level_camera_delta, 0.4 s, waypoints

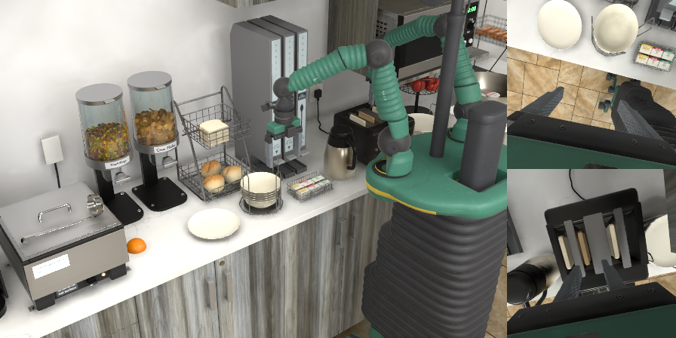R 496 1106 2451, -4 100 6, 82 0 57, 42. L 79 1060 1882, 0 100 0, 81 0 59, 110. Base. Camera 1374, -1 50 86, 100 2 0

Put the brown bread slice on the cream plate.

R473520517503501502500 L499500500500500500500 B500500500
